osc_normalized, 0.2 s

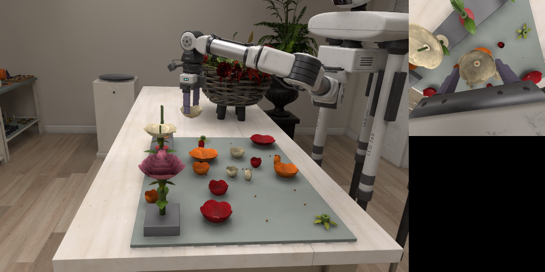R 775 -33 1109, -1 -1 -100, -57 -82 1, 81. Base. Camera 1053 999 1381, -29 -90 -33, -96 29 4

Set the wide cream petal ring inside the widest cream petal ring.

[0.243, 0.143, 0.086, 0.000, -0.006, 0.058, -0.47, 0.000, 0.000, 0.000]
